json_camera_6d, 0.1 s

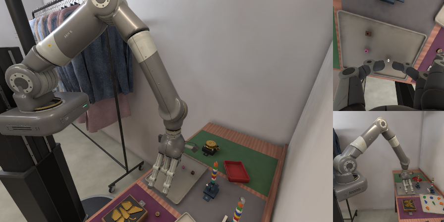R 28 247 652, 2 91 41, -50 36 -79, 17, tips 0 -21 158, 30 122 159, 0 19 160, -30 122 159. Base. Camera 1431, 0 -91 -42
{"arm": {"position": [0.028, 0.247, 0.652], "rotation": [0.867, 0.191, -0.460, -0.498, 0.361, -0.788], "gripper": 0.017, "thumb": [0.000, -0.021, 0.158], "index": [0.030, 0.122, 0.159], "middle": [0.000, 0.019, 0.160], "ring": [-0.030, 0.122, 0.159]}, "base": [0.000, 0.000, 0.000]}

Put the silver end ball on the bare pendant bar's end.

{"arm": {"position": [0.021, 0.257, 0.660], "rotation": [0.874, 0.201, -0.442, -0.486, 0.368, -0.793], "gripper": 0.017, "thumb": [0.000, -0.022, 0.158], "index": [0.030, 0.125, 0.157], "middle": [0.000, 0.019, 0.160], "ring": [-0.030, 0.125, 0.156]}, "base": [0.000, 0.000, 0.000]}
